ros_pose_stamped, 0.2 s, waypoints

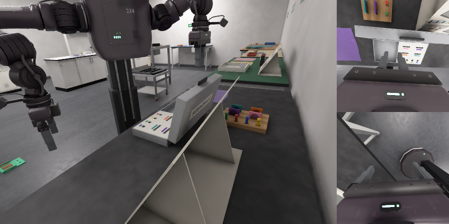R 348 -363 94, 0 0 -100, -100 0 0, 110. L 394 219 276, 0 0 -100, 46 -89 0, 26. Base. Camera 959 -244 388, -80 43 -42, 49 87 -5
right_pose: {position: {x: 0.3476, y: -0.3634, z: 0.0938}, orientation: {x: -0.708, y: 0.706, z: -0.001, w: 0.001}}
right_gripper: {position: 0.1100}
left_pose: {position: {x: 0.3942, y: 0.2193, z: 0.2759}, orientation: {x: 0.971, y: 0.239, z: 0.001, w: 0.002}}
left_gripper: {position: 0.0256}
base: {forward: 0.0000, left: 0.0000, turn_left: 0.000}

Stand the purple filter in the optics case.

right_pose: {position: {x: 0.3481, y: -0.3632, z: 0.0942}, orientation: {x: -0.707, y: 0.707, z: -0.003, w: 0.000}}
left_pose: {position: {x: 0.4285, y: 0.2583, z: 0.2754}, orientation: {x: 0.971, y: 0.237, z: 0.004, w: 0.000}}
base: {forward: 0.0001, left: 0.0002, turn_left: 0.000}
